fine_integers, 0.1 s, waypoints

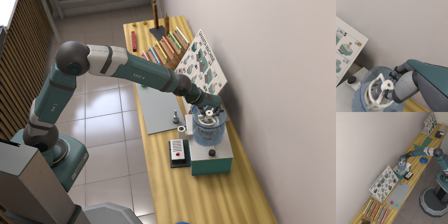R 403 -518 1072, 11 3 -99, 39 -92 1, 21, tips 16 27 124, 25 64 126, 6 62 125. Base. Camera -386 -654 1954, 63 25 -74, 31 -95 -6
40283,-51756,107155,-30624,-6275,-1790,2120,1567,2702,12412,2452,6438,12562,626,6205,12504,0,0,0

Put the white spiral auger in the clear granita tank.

40303,-51790,105281,-30618,-6293,-1823,596,1767,3650,12214,2266,5716,12351,569,5950,12402,-2,-1,-4
